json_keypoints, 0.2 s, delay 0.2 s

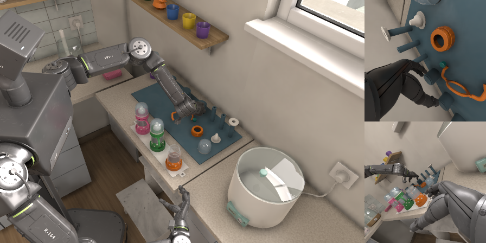R 498 -47 91, -64 76 -13, 76 65 0, 76, tips 13 -5 105, 18 83 105, 3 84 105, -10 84 102, -24 84 88. L 566 419 103, -26 82 -51, -92 -6 38, 65, tips 12 -1 105, 20 -78 105, 6 -78 105, -8 -34 56, -18 -33 50. Base. Camera 516 -572 1028, 0 70 -72, 100 5 5
{"right": {"points": [575.3, -137.7, 106.9, 461.6, -78.2, 90.9, 535.1, -15.8, 91.0], "thumb": [12.6, -5.5, 104.7], "index": [18.0, 83.3, 105.4], "middle": [3.2, 83.6, 105.4], "ring": [-10.1, 84.0, 101.8], "little": [-23.7, 84.0, 87.9]}, "left": {"points": [597.6, 320.4, 163.5, 527.0, 416.5, 119.0, 605.4, 421.4, 86.3], "thumb": [12.3, -0.7, 104.8], "index": [19.8, -78.3, 105.3], "middle": [5.7, -78.4, 105.2], "ring": [-8.2, -33.6, 55.6], "little": [-17.8, -32.7, 50.0]}, "base": [0.0, 0.0, 0.000]}

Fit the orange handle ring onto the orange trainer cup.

{"right": {"points": [575.1, -137.3, 107.1, 461.5, -77.7, 91.0, 534.9, -15.5, 91.0], "thumb": [12.7, -5.7, 104.9], "middle": [3.3, 84.2, 105.3], "ring": [-10.1, 83.7, 101.8], "little": [-23.6, 84.3, 87.7]}, "left": {"points": [572.3, 359.9, 195.1, 510.0, 437.6, 114.1, 597.5, 429.0, 90.0], "thumb": [12.3, 2.9, 104.7], "index": [19.8, -81.3, 105.3], "middle": [5.7, -80.9, 105.0], "ring": [-8.3, -33.6, 55.5], "little": [-17.7, -32.7, 50.4]}}
